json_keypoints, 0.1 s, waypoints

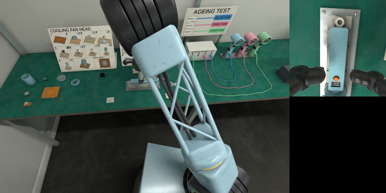R 619 358 85, -2 1 -100, 96 27 -1, 36, tips 0 -31 158, 30 125 157, 0 29 160, -30 124 157. Camera 9 216 796, 54 10 -83, 18 -98 0
{"arm": {"points": [621.0, 356.0, 205.4, 591.6, 350.1, 85.9, 645.7, 365.1, 85.0], "thumb": [0.0, -30.8, 158.4], "index": [30.3, 124.6, 156.9], "middle": [0.0, 28.7, 160.1], "ring": [-30.3, 124.5, 157.0]}}

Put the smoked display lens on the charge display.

{"arm": {"points": [620.4, 355.2, 210.1, 590.9, 349.2, 90.5, 645.3, 364.4, 89.7], "thumb": [0.0, -31.2, 158.3], "index": [30.3, 125.3, 156.6], "middle": [0.0, 28.8, 160.6], "ring": [-30.3, 124.3, 157.0]}}
